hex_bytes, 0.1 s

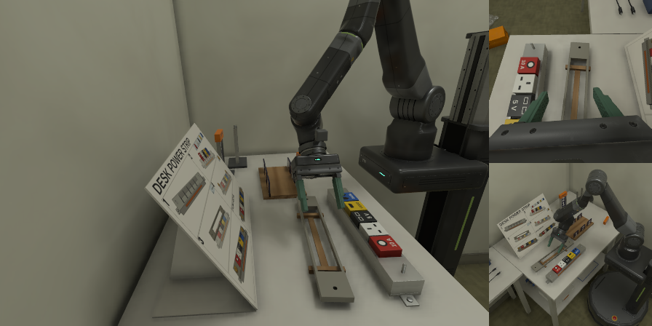R 168 319 500, 4 76 -65, -99 -3 -9, 78. Base. Camera 418, -2 37 93, 100 6 0

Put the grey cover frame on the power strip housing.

7E581C8697D98128464AC800800800
